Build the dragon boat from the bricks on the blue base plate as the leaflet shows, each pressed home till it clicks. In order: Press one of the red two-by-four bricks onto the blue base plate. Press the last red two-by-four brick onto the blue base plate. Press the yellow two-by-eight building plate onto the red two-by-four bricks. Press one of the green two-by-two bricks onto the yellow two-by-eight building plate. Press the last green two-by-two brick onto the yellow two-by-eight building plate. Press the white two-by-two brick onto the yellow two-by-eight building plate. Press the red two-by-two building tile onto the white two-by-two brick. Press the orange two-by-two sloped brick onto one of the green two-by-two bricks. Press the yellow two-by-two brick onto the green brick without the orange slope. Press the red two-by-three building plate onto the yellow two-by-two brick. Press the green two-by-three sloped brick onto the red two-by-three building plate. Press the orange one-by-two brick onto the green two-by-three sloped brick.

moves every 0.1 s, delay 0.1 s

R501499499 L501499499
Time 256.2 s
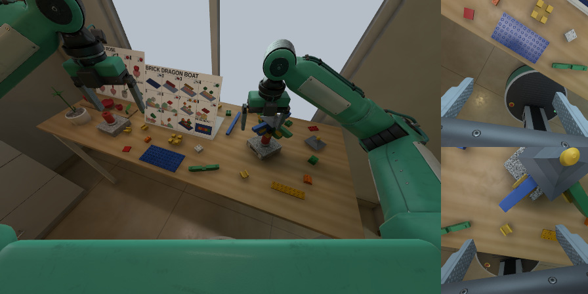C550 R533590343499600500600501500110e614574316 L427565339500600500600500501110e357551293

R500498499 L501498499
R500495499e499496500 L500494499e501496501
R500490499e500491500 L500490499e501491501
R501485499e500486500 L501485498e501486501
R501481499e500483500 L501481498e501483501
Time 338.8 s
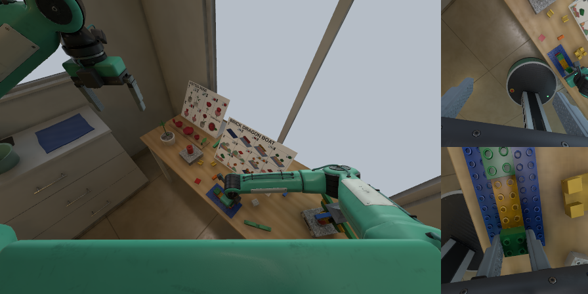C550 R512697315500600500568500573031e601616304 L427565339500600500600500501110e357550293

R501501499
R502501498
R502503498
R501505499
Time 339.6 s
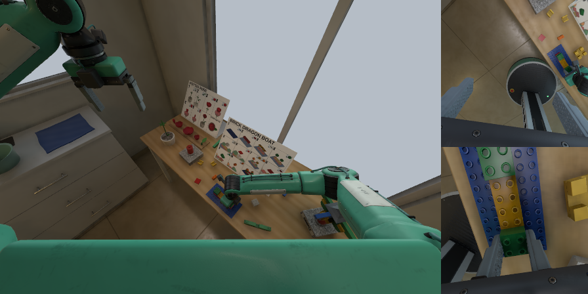C550 R512699315500600501568500573031e601616304 L427565339500600500600500500110e357551294

R501503499
R501500499500500500517
hold
hold
hold
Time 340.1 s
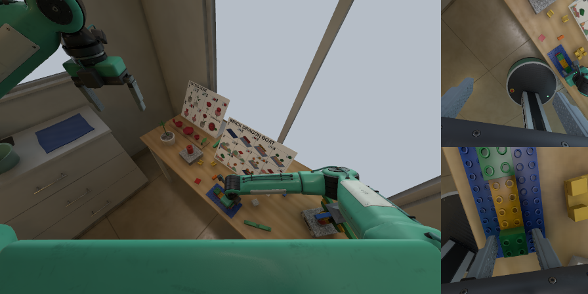C550 R512699315500600500568500573048e601616303 L427565339500600500600500500110e357550293

hold
hold
hold
R500491499e500494505
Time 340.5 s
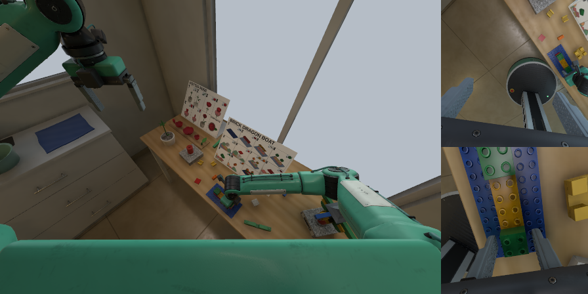C550 R512699315500600500568500573048e601617303 L427565339500600500600500500110e357550293

R502482499
R509474501500503500500
R519471502500508500500
R533480504500512500500
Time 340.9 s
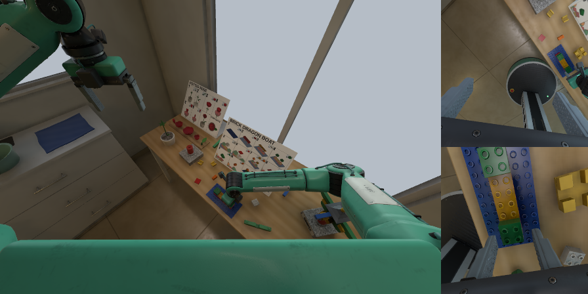C550 R514691315500600500570500571048e603613304 L427565339500600500600500501110e358550293

R545493505500515500500
R551500506500517500500e539487479
R551502506500517500500e537486478
R546505506500515500500e531489479
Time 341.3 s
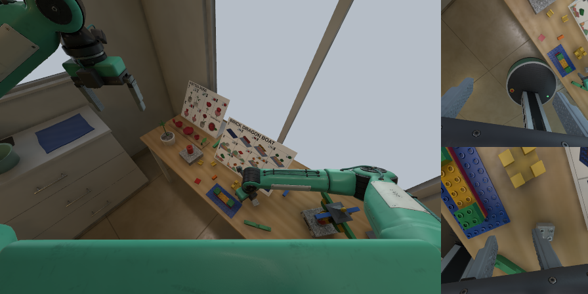C550 R535688318500600500586500551048e622607295 L427565339500600500600500501110e357551293

R539510505500513500500e524493481
R524513503500509500500
R508513500500504500500
R501510499
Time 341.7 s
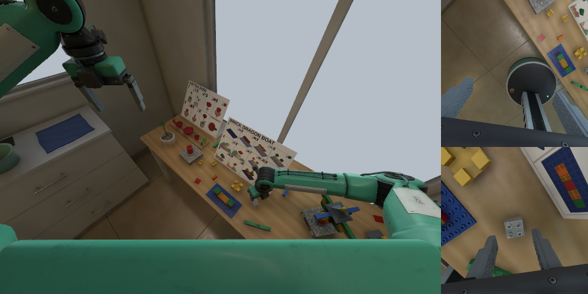C550 R546693320500600500592500539048e628605290 L427565339500600500600500500110e357550293

hold
hold
hold
R501505497500501500500
R501511495
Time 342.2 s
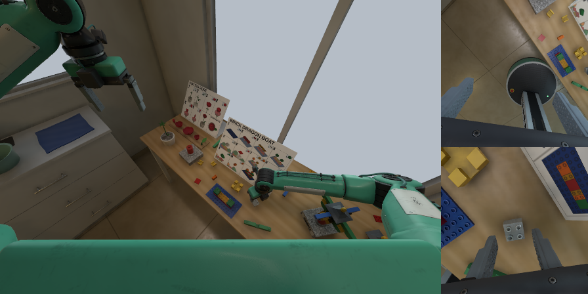C550 R546694320500600500592500539048e628606289 L427565339500600500600500500110e357550293

R501518495
R501523496
R501521497
R501515498
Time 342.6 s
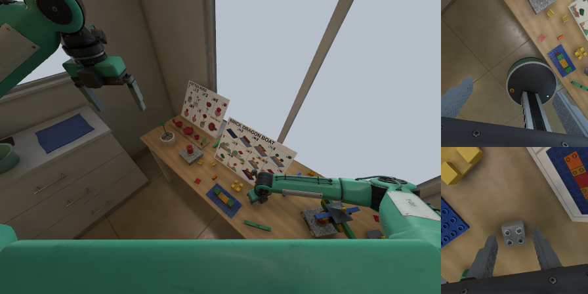C550 R546701318500600500593500538048e627609288 L427565339500600500600500500110e357550293

R500508499
R500504499
R500502500
hold
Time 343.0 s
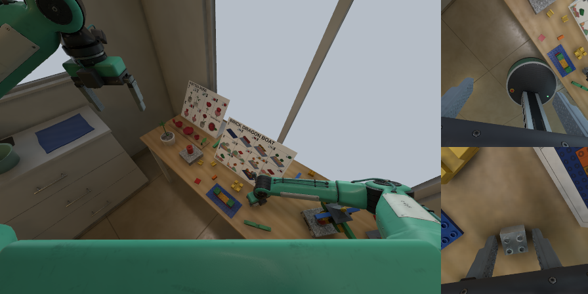C550 R546706318500600500592500538048e625611288 L427565339500600500600500501110e357550293

hold
R501499499500500500460
R501499499500500500460
R500500499500500500460
